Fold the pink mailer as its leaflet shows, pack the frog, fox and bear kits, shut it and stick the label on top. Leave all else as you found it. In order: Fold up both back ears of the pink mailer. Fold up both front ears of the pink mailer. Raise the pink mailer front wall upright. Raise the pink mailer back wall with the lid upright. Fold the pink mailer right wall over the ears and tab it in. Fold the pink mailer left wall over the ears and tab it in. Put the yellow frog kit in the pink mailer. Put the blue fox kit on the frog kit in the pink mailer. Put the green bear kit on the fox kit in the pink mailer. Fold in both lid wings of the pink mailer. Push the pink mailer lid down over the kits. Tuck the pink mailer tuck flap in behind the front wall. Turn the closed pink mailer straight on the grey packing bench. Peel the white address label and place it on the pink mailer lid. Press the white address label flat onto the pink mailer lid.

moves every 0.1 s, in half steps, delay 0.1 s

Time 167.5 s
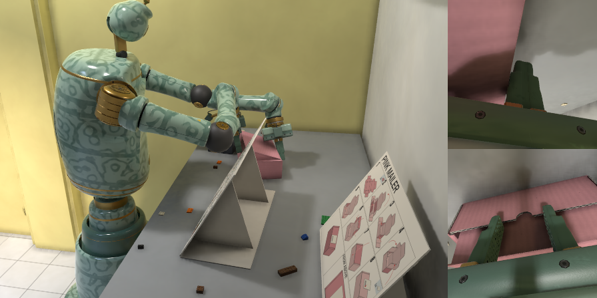C524 R510653609521598502492499600050e492613537 L550668608517590459599484505000e472616654

R512436482499500504500
R524438481499500504500
R539452481499500504500e505472491
R548476483499500504500e500494497
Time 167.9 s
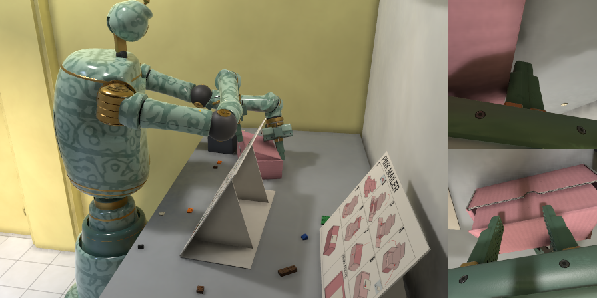C524 R512640605519598502492500600050e495602534 L550669608517590459599484505000e472616654

R544504487499500504500e497512500
R535524492500500503500
R521540497500500503500
R508546499500500503500 L504504498
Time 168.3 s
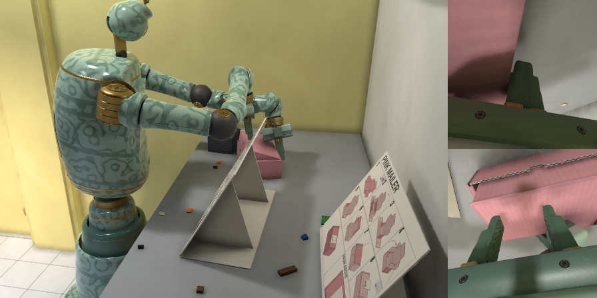C524 R521640603515599502492500600050e495604534 L550669608517590459599484505000e472615654

R499546502 L513490500500496497500
R497542500500500503500 L523470506500494497500
R496538499 L522450521
R496534499500500503500 L514438540498498499500
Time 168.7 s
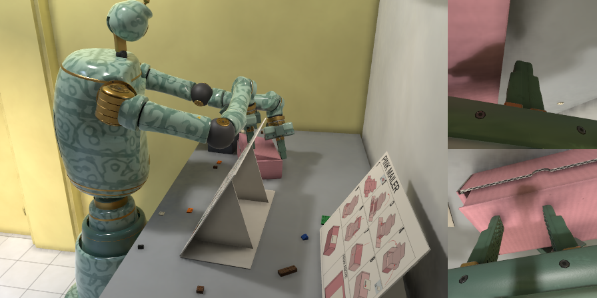C524 R522649602513599502492499600050e493610534 L553666609518590460598483507000e473612652

R497528500 L508436553
R499524502499500502500e493522505 L504436555
R500514500 L501436555
L500438554
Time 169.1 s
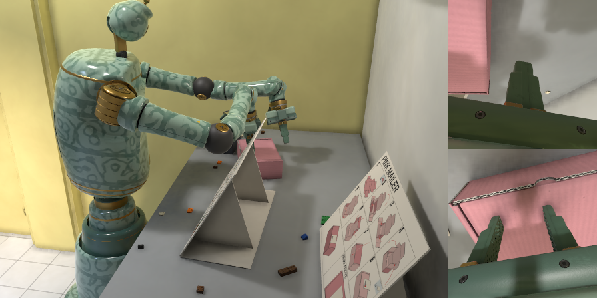C524 R521655602511599501491500600051e492615535 L555653619519589459598483508000e475608660

L499460533
L500486510
hold
hold
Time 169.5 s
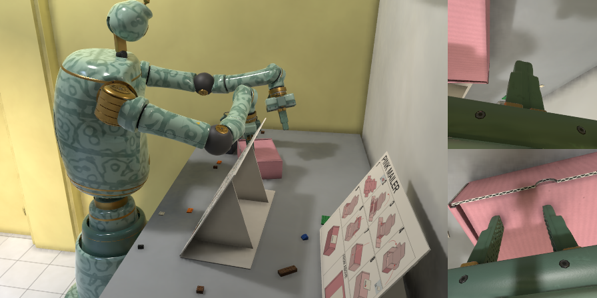C524 R521656602511599501492500600050e492615535 L555644626519589459598483508000e475605665

hold
hold
R498504496
R498506496500498500500
R498508496
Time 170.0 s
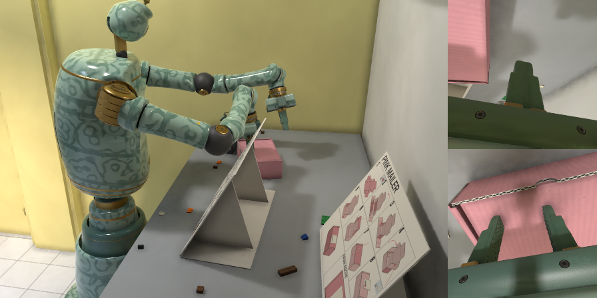C524 R521656602511599501491500600050e492615535 L555644626519589459598483508000e475605665

R498508496
hold
hold
L481508526501500496500
L462518552503498490500e466568589
